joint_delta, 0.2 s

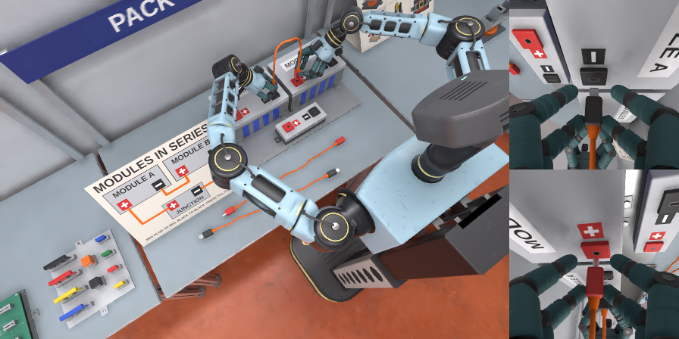R joints 93 45 -94 87 -64 55 44, 573 -94 179, 18 62 -77, -98 21 -6, 32, tips 19 -24 131, 19 24 131, -19 15 130, -19 -15 130. L joints 95 29 -97 65 -50 68 27, 581 48 187, -3 -62 -79, 100 -4 -1, 32, tips 19 24 131, 19 -24 131, -19 -16 130, -19 15 130. Torso joints 712. Base. Camera 45 411 1012, 34 -17 -92, -56 -83 -6

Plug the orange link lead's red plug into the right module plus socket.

R491501497501497492495501t500500500i500500500m500481491r500519491 L499492488499487496511501t500500500i500500500m500519492r500481491 B500500500
